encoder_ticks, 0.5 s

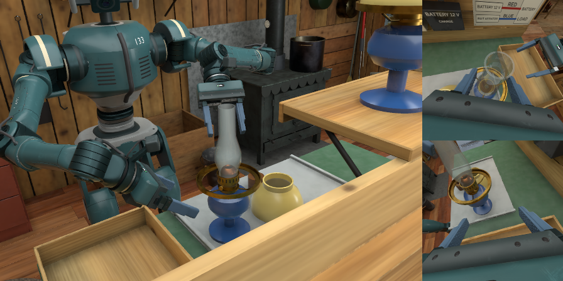R joints 65 26 -49 58 -80 78 -65, 615 -105 216, 8 76 -64, 100 -10 0, 110. L joints 80 37 -72 110 -128 70 48, 558 64 305, 67 -32 -67, -43 -90 1, 66. Torso joints 438. Base. Camera 1185 -395 642, -76 50 -42, 57 82 -4
2788,2343,1492,2707,1133,2933,1312,110,2960,2470,1227,3299,596,2842,2595,66,438,0,0,2048

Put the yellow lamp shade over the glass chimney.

2785,2342,1491,2705,1132,2930,1309,110,2933,2597,1242,3426,606,2835,2609,110,442,0,0,2048
